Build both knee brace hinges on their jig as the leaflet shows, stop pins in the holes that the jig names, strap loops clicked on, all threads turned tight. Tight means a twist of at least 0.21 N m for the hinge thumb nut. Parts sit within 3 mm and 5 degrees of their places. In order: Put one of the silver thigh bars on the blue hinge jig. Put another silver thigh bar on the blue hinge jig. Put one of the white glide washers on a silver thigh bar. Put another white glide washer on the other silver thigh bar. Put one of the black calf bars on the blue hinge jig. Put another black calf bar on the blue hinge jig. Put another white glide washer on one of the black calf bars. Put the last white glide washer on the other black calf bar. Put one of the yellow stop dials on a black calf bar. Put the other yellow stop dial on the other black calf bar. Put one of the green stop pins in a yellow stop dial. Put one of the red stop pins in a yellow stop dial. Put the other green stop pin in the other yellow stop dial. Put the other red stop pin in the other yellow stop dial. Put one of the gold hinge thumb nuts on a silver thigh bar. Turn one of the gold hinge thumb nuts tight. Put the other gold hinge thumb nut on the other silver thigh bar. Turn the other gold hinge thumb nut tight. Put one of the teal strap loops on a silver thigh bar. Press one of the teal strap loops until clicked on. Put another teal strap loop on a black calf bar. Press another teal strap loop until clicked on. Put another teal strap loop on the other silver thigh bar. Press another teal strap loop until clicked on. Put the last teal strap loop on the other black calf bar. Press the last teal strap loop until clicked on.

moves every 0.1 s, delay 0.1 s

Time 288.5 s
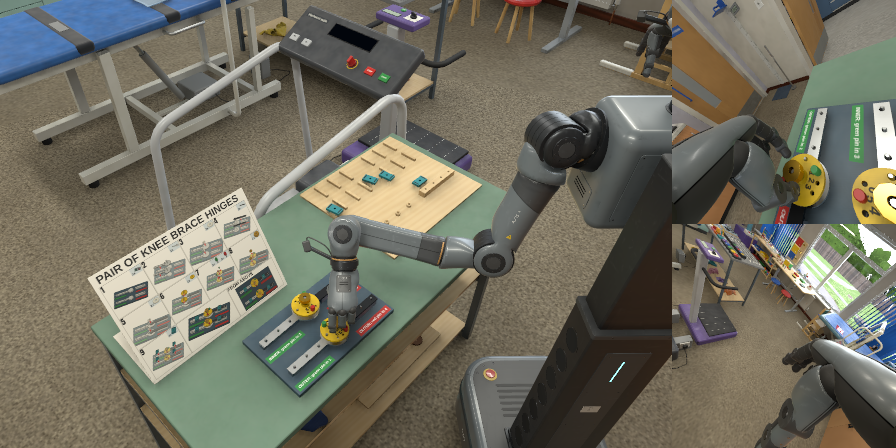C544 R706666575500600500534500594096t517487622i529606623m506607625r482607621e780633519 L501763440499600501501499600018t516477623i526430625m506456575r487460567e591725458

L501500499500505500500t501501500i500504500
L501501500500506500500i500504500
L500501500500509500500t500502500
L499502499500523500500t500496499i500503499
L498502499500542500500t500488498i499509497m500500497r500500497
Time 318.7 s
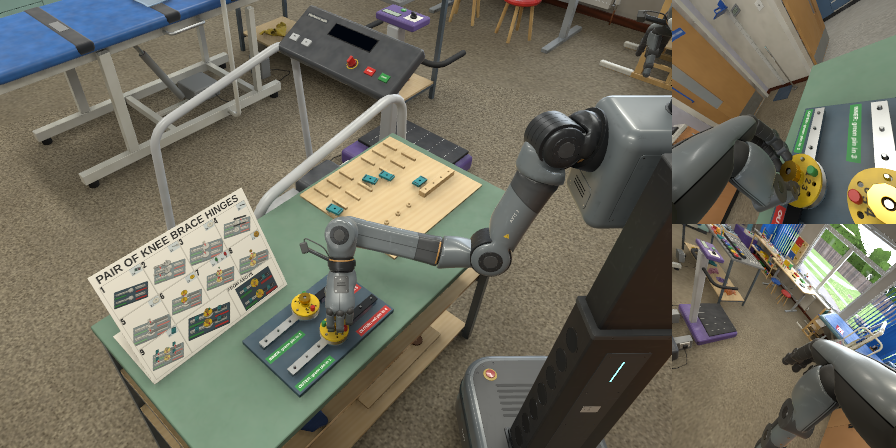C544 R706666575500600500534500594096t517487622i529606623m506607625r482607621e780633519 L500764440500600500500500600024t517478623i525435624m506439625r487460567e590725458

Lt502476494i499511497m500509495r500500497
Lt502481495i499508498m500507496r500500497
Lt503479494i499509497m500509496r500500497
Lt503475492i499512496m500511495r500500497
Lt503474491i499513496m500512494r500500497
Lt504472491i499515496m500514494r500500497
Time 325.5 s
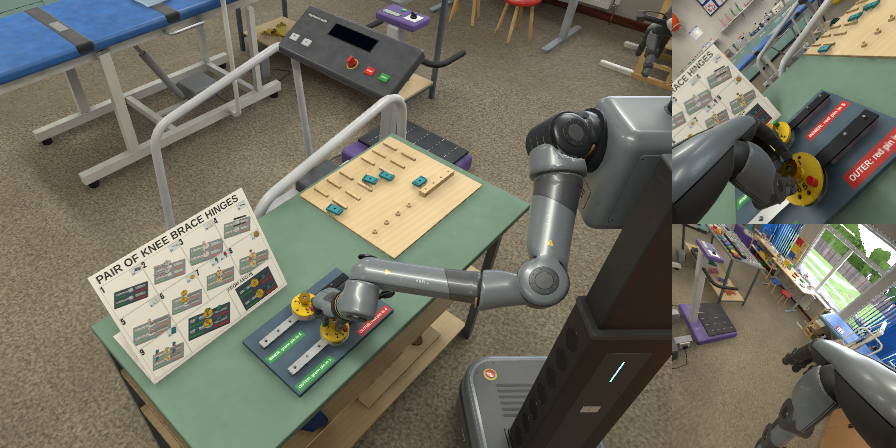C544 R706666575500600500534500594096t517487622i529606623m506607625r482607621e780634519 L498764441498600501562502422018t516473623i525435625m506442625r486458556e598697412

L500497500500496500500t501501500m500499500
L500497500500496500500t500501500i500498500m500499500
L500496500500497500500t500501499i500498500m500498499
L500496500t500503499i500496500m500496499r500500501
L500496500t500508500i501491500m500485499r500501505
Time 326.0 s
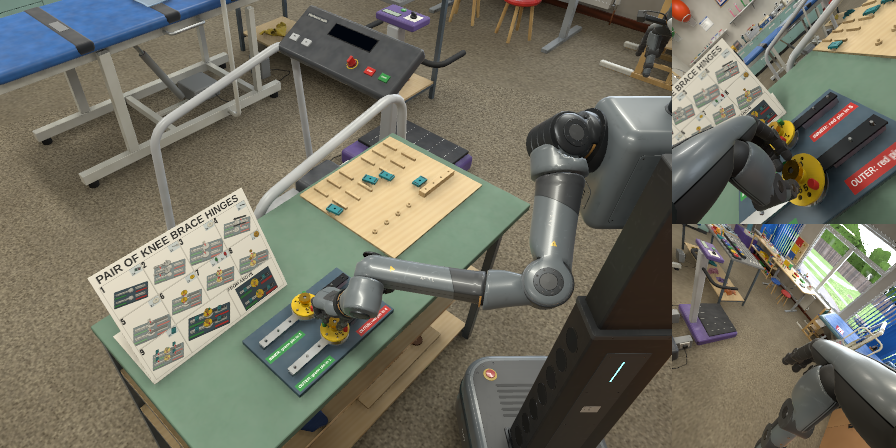C544 R706666575500600500534500594096t517487622i529606623m506607625r482607621e780634519 L498763440498600501568502426024t517476623i525432625m506439625r486458556e600698412

L500488500t500512501i501486500m500481500
L500481504t500515501i502484500m500480500r500501505
L500483519500499500500t500510500r500501505
L501490537t500505500i500496500r500501505
L501498552500498500500
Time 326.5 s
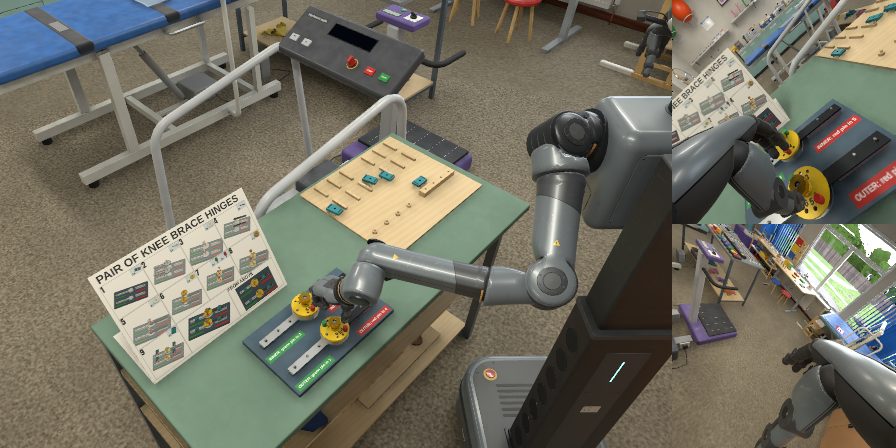C544 R706666575500600500534500594096t517487622i529606623m506607625r482607621e780634519 L499756446499600501568501427061t517492623i527414625m506415624r487459564e601696410

L501505559500497500500
L501509561500497500500
L501511560500498500500
L501511560500497500500
L501510560500497500500e489526531
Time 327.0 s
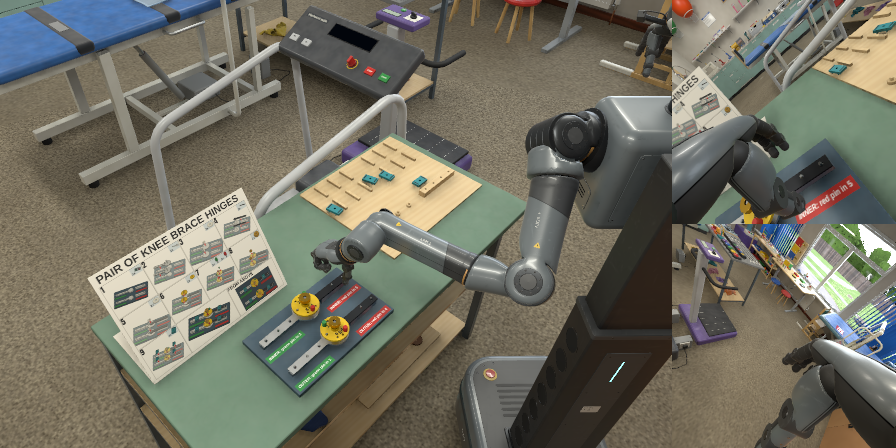C544 R706666575500600500534500594096t517487622i529606623m506607625r482607621e780634519 L500759478499600500572501430062t516493624i527414625m506414624r487460566e597705418

L501510560500497500500
L501510560500497500500
L501510560500497500500
L501510559500497500500
L502510560500497501500
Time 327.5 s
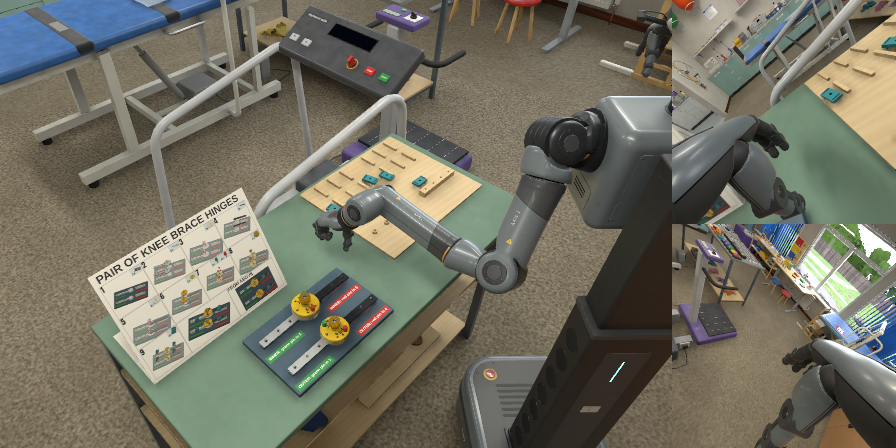C544 R706666575500600500534500594096t517487622i529606623m506607625r482607621e780634519 L500765511500600500576500435062t516493624i527414625m506414624r487460566e590717437

L502510560500497501500
L501510560500497500500
L501510558501497500500
L501509553
L502508545500499500500
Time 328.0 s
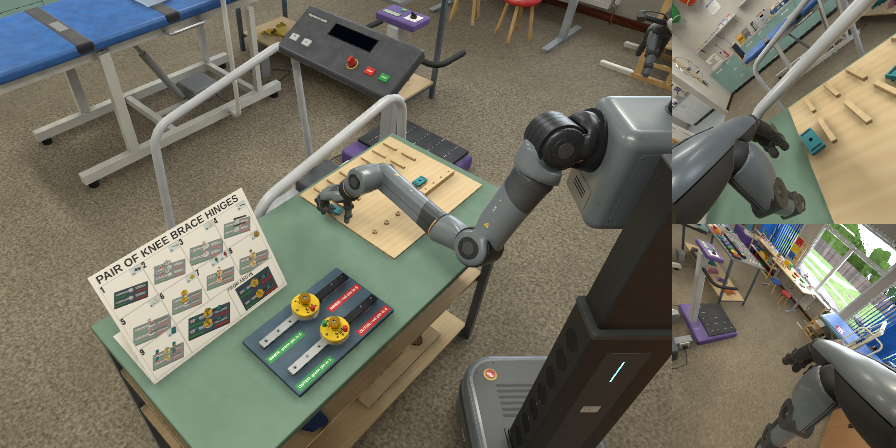C544 R706666575500600500534500594096t517487622i529606623m506607625r482607621e780634519 L502770544500600501580501440062t516493624i527414625m506414624r487460566e584724462

L501507533500499500500
L500505522500499501500
L501503510
L501501502
hold
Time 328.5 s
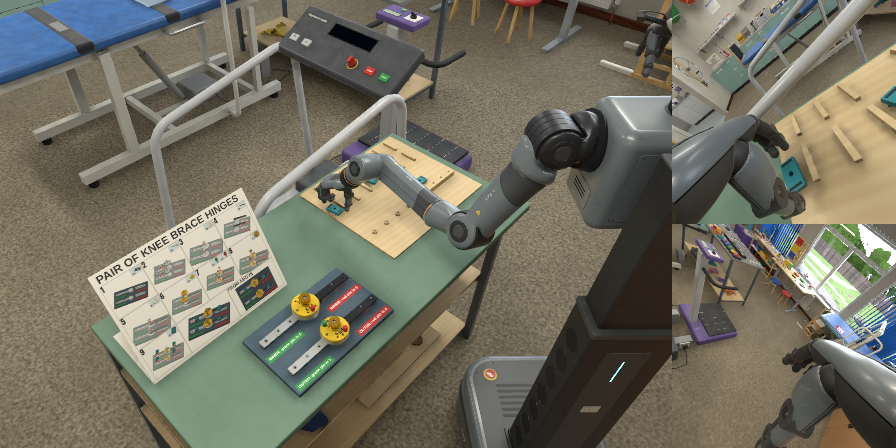C544 R706666575500600500534500594096t517487622i529606623m506607625r482607621e780634519 L502773558499600500580501441062t516493624i527414625m506414624r487460566e582724476

L500500499
hold
L497500500501499500500
L496500499501498500500
L497500499
hold
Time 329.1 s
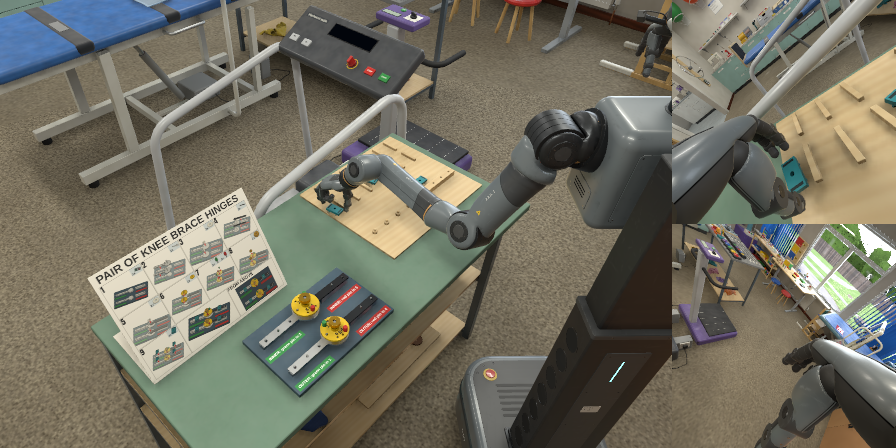C544 R706666575500600500534500594096t517487622i529606623m506607625r482607621e780634519 L501773557499600501581501442062t516493624i527414625m506414624r487460566e582724476

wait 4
L500500501
hold
hold
hold
L501507500t500494500i500504500m500505500
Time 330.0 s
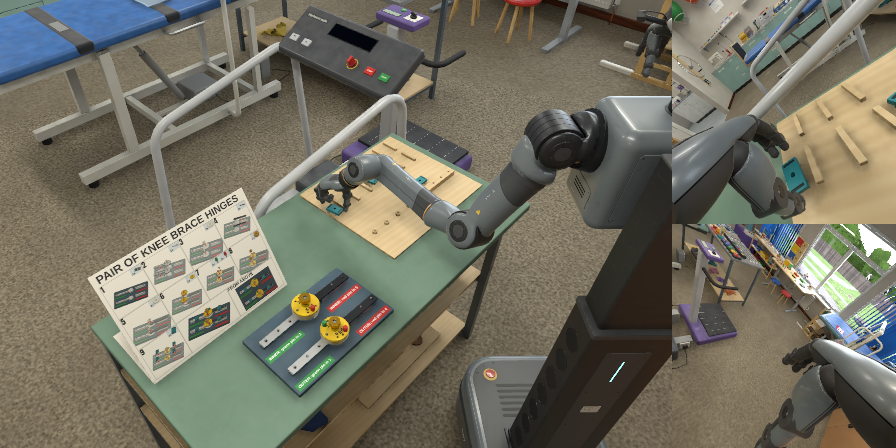C544 R706666575500600500534500594096t517487622i529606623m506607625r482607621e780634519 L501773558499600501582501442062t516493624i527414625m506414624r487460566e582724476

L501514500
L500513499t500494500i500504500m500505500
L500508500501500501500t500496500i500504500m500505500
L500504500t500496500i500505500m500505500
Lt500496500i500505500m500505500
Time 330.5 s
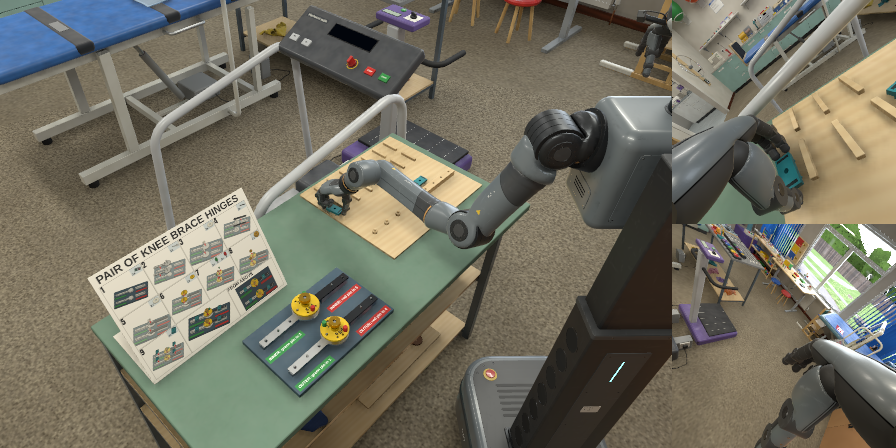C544 R706666575500600500534500594096t517487622i529606623m506607625r482607621e780634519 L501778558499600502581502442050t517486624i527419625m506420624r487460566e582724477

Lt500501500i499505500m500501500
L500500500t500501500i500501500
Lt501494499i500502499m500502499r500500499
Lt501486498i500504499m500505499r500500497
Lt501482498i500507499m500507499
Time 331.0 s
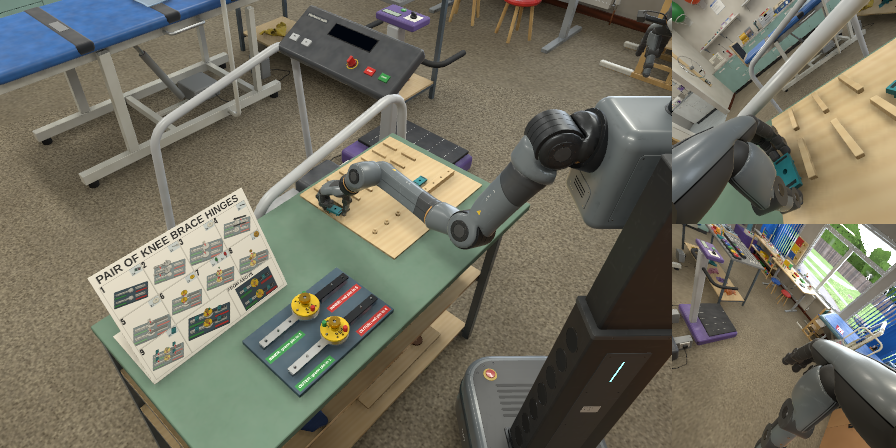C544 R706666575500600500534500594096t517487622i529606623m506607625r482607621e780634519 L501779558499600502581502442046t517486624i526423625m506423624r487460566e583724477

Lt501485498r500500497
Lt501485498i499509499m500509498r500500497
Lr500500497
Lr500500497
Lr500500497
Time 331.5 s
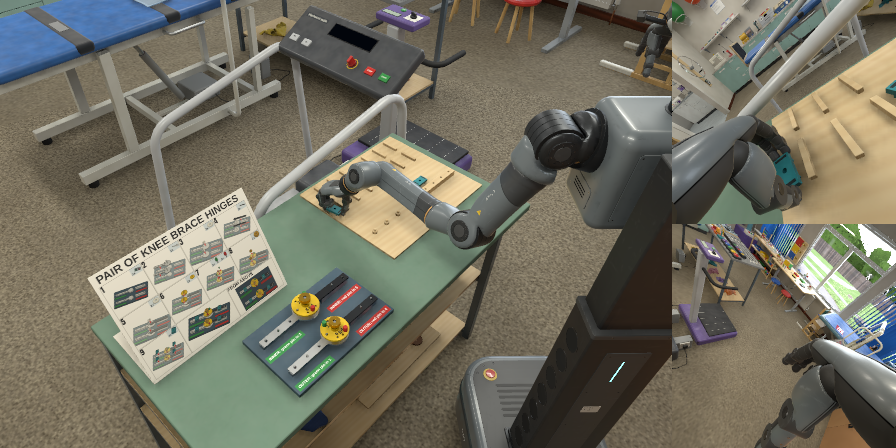C544 R706666575500600500534500594096t517487622i529606623m506607625r482607621e780634519 L501779558499600502581502442043t516483624i526424625m506424624r487460561e583724477

hold
Lt501484497r500499498
L500498500
L500489500
L499478498r500499499
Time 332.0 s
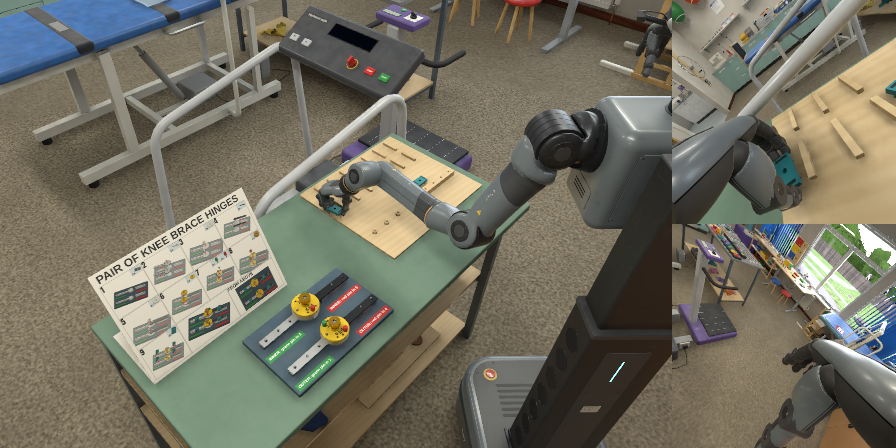C544 R706666575500600500534500594096t517487622i529606623m506607625r482607621e780634519 L501778558499600502581502442043t516483623i526424625m506424624r487459558e583724477

L497466492
L495459484
L491462469500501499500
L486471454499502499500
L483483445
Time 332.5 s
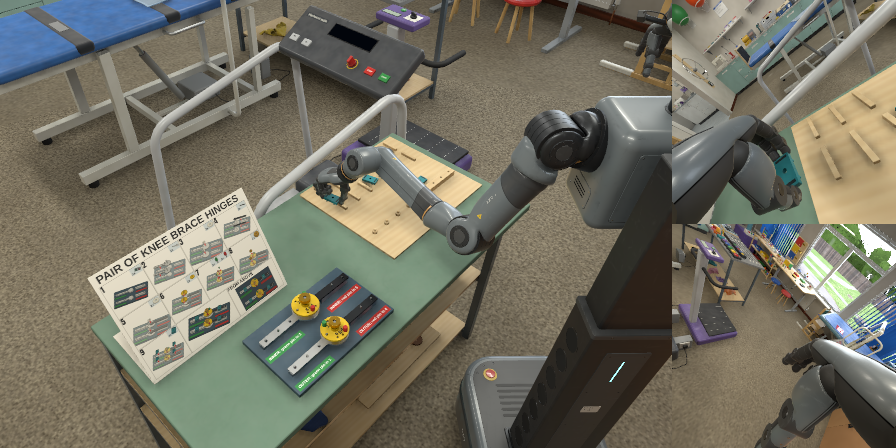C544 R706667575500600500534500594096t517487622i529606623m506607625r482607621e780634519 L499761550499600502581502442043t516483623i526424625m506424624r487458557e580723470

L482493441500502500500
L482499440500503500500
L482500440500503500500
L482500440500503499500
L482500440500503499500
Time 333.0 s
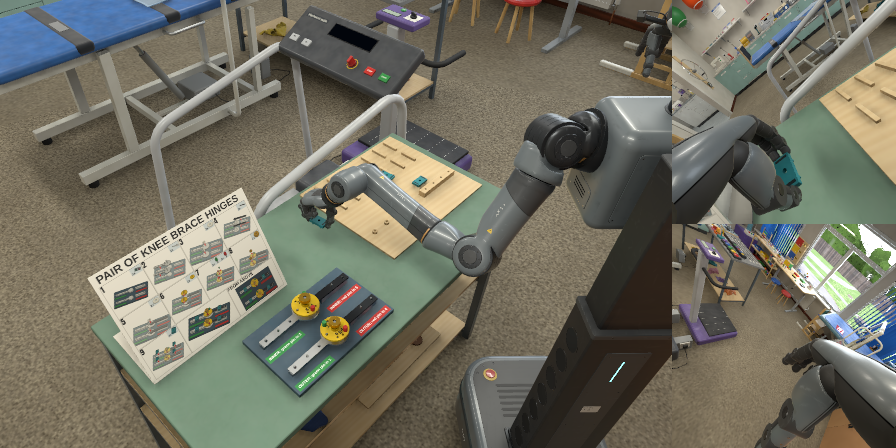C544 R706666575500600500534500594096t517487622i529606623m506607625r482607621e780634519 L488756518499600502578502438043t516483623i526424625m506424624r487458557e580719449

L481500440500503500500
L482499440
L482499441499502500500
L482500441499503500500
L482500440500503500500t503484498r500499500
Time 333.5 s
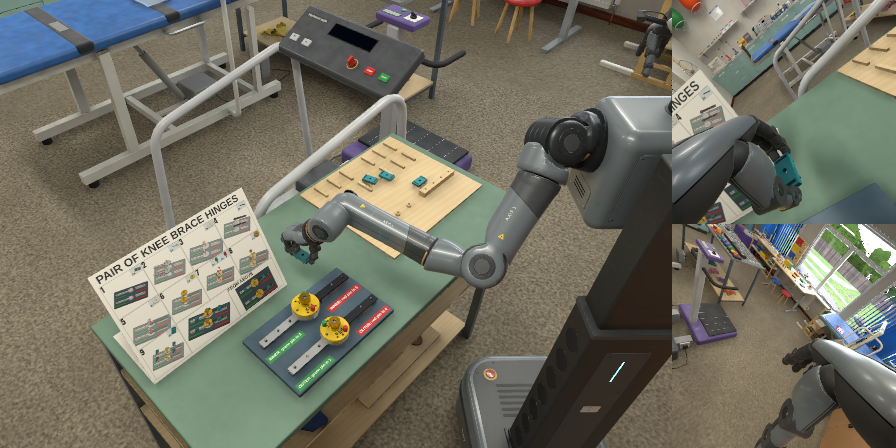C544 R706666575500600500534500594096t517487622i529606623m506607625r482607621e780634519 L478756485499600501575501434043t516483623i526424625m506424624r487458557e578710435

L482500440500503500500
L483504440
L483509443500502500500
L486519453
L490527466499501500500
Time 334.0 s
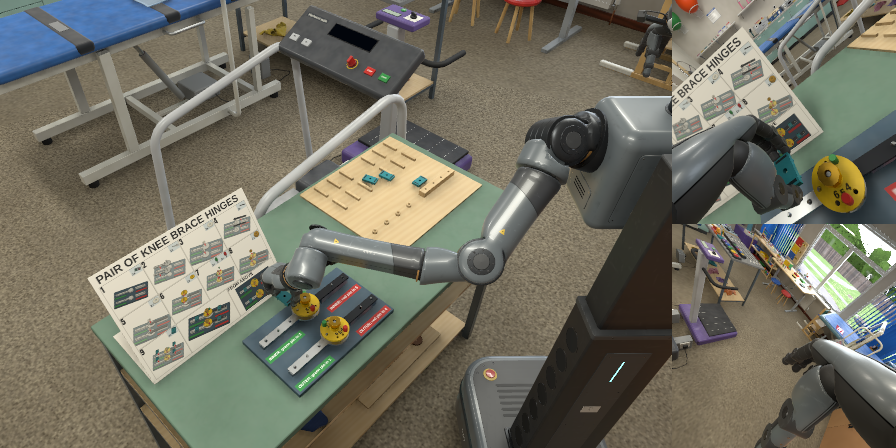C544 R706666575500600500534500594096t517487622i529606623m506607625r482607621e780634519 L468759453499600502571502430043t518484624i526424625m506424624r486457557e571700429

L495528481
L498522492t500484497
L500513497
hold
hold
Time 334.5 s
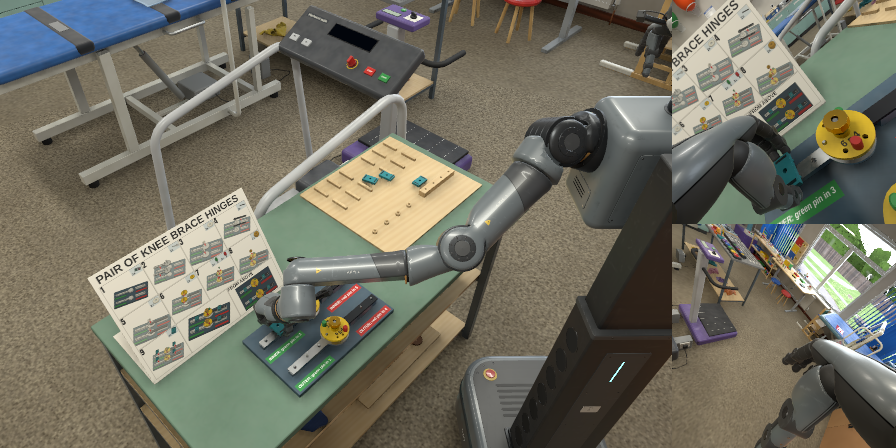C544 R706666575500600500534500594096t517487622i529606623m506607625r482607621e780634519 L465771443500600501571501429043t517484624i526424625m506424624r486457557e564698436

hold
hold
L500502500
L500503500500499500500
L500504500
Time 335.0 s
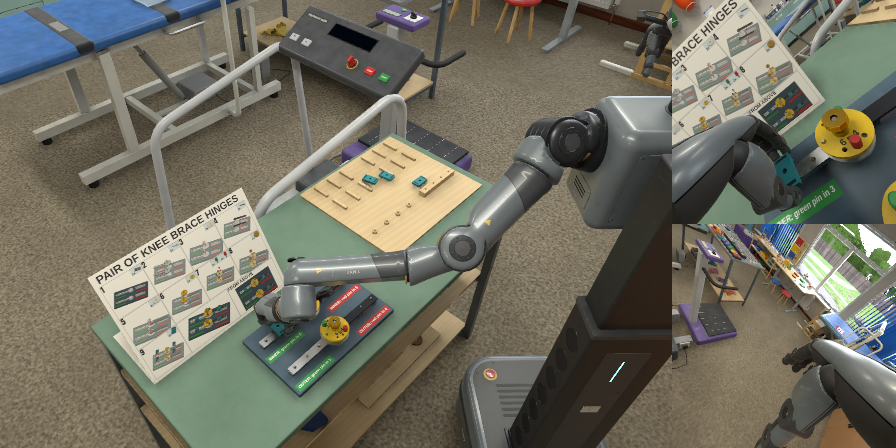C544 R706666575500600500534500594096t517487622i529606623m506607625r482607621e780634519 L465771443499600501571501429043t516484624i526424625m506424624r486457557e564698436

L500505499
L500505500
L500505500
L500500500
hold
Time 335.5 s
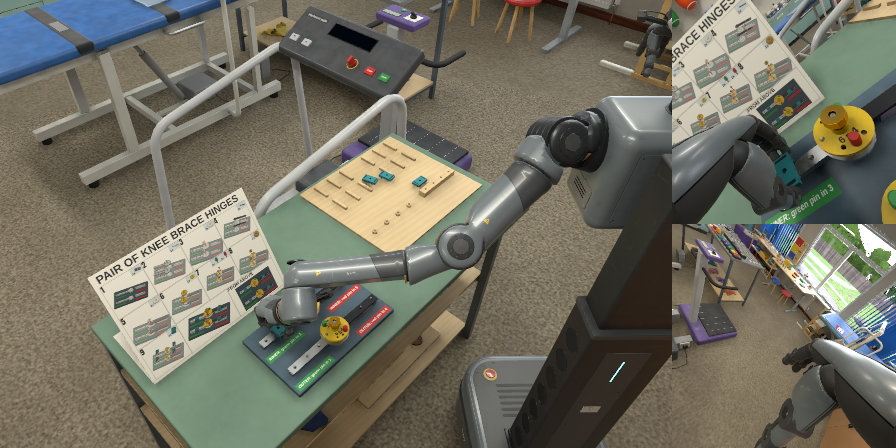C544 R706666575500600500534500594096t517487622i529606623m506607625r482607621e780634519 L465773443499600501571501430043t516484623i526424625m506425624r486457557e563698438

hold
hold
hold
hold
L500497500
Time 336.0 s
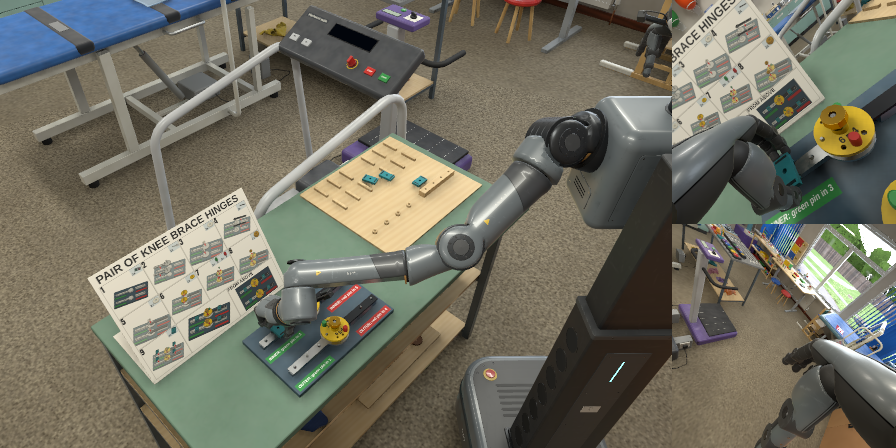C544 R706666575500600500534500594096t517487622i529606623m506607625r482607621e780634519 L465773443499600501571501430043t516484623i526424625m506425624r486457557e563698437

L500495500
L500496500
hold
hold
hold
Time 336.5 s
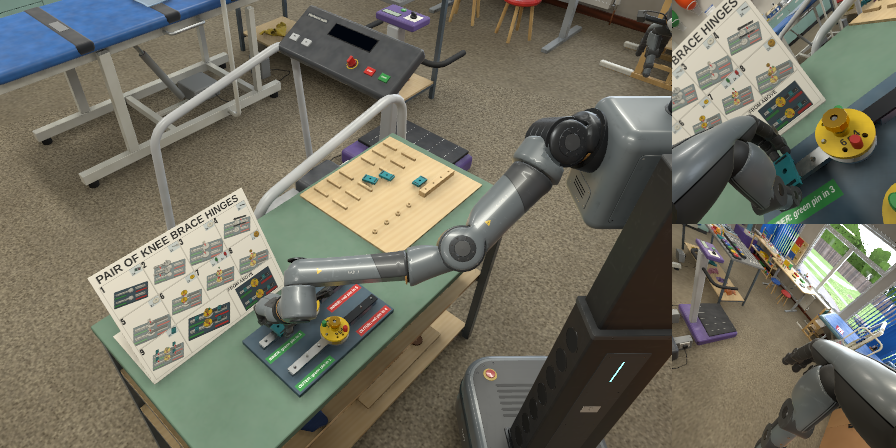C544 R706666575500600500534500594096t517487622i529606623m506607625r482607621e780634519 L465771443499600501571501430043t516484623i526424625m506425624r486457557e564698436

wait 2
L499501500
L499503500
L500505500
L500506500500499500500
L500505501
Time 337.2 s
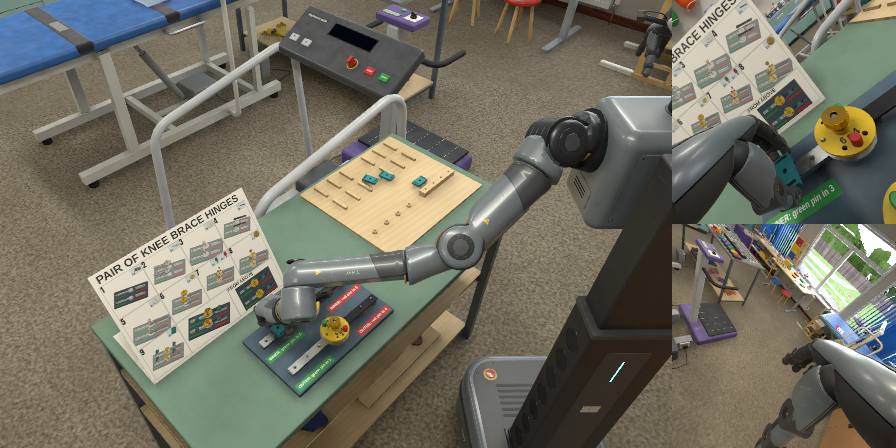C544 R706666575500600500534500594096t517487622i529606623m506607625r482607621e780634519 L464773443500600501571501430043t516484623i526424625m506425624r486457557e563698437

hold
hold
Lt502484498i500507499
Lt501492499i500503499m500504499
L500499499t500501500i500499500m500500501
L500498499m500499500
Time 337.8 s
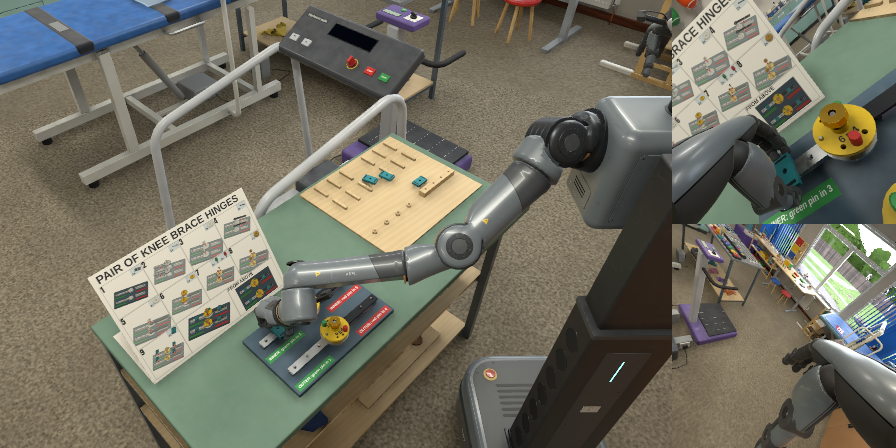C544 R706666575500600500534500594096t517487622i529606623m506607625r482607621e780634519 L464774443499600501572501431043t516484623i526424625m506424624r486457557e563698438

L500498500t500502500i500499500m500499500
Lt500502500i500498500m500498499
L500497500t500503500i500497500m500497500
L500492500t500507500i501492500m500492500r500502504
L499488501501500500500t500506500r500503506
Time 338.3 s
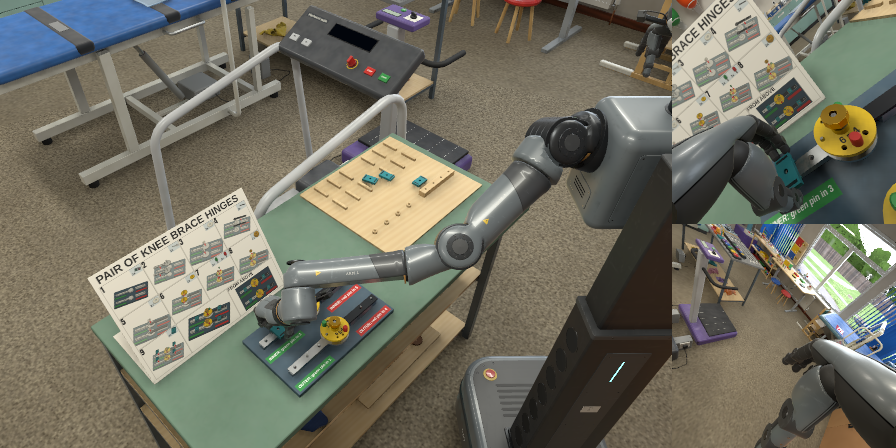C544 R706666575500600500534500594096t517487622i529606623m506607625r482607621e780634519 L464773443499600501572501430050t516487624i526421625m506421624r486457557e563698437

L494491505502500502500r500502507
L488495511504500505500t501501500r500501505
L485497514505501506500r500500504
L485498513505501505500
L491502508
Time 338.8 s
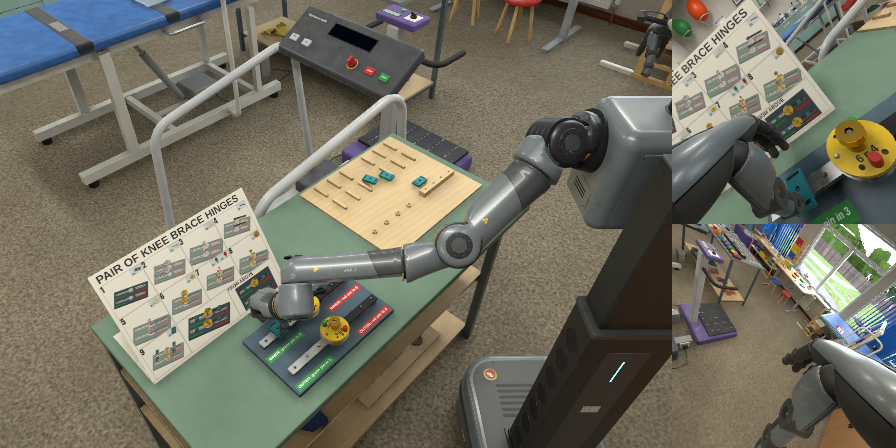C544 R706666575500600500534500594096t517487622i529606623m506607625r482607621e780634519 L460769447494600507571509430062t517493624i527414625m506414625r487460565e561698439

L497505503
L500507499
L501509499
L501512499t499499500
L500516499
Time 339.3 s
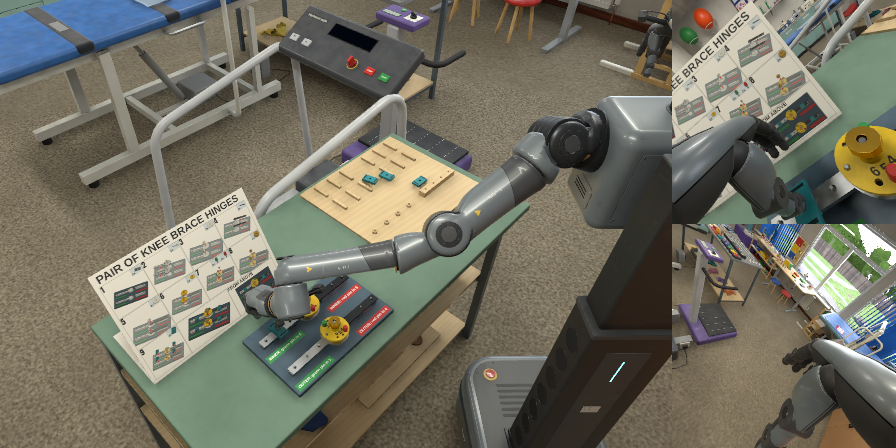C544 R707667575500600500534500594096t517487622i529606623m506607625r482607621e780634519 L457770449492599509571512430062t517493623i527414625m506414625r487460566e557695444

L501519500
L502520499e490490514
L503521498e494494509
Le502503502
Lt499497501
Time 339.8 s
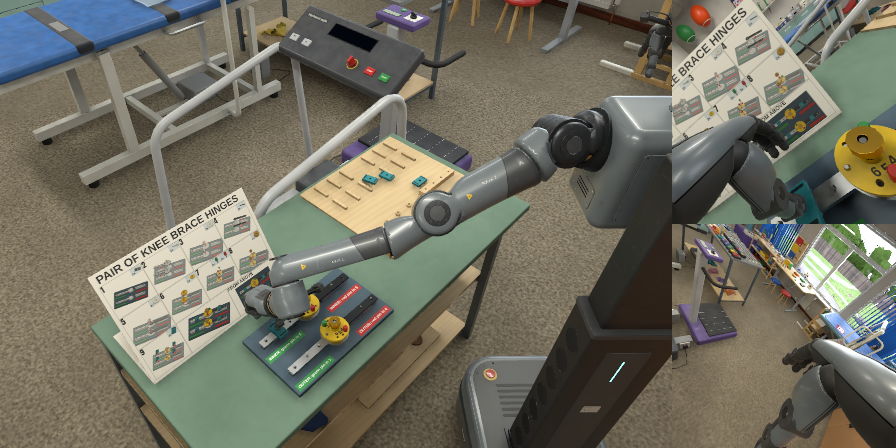C544 R708667575499600500534500594096t517487622i529606623m506607625r482607621e780634519 L457770450493599507571510430063t517494623i527414625m506414625r487460566e550688451

hold
L503520499503500502500t498497502
hold
L503521499t498497501
L504523499t498496501
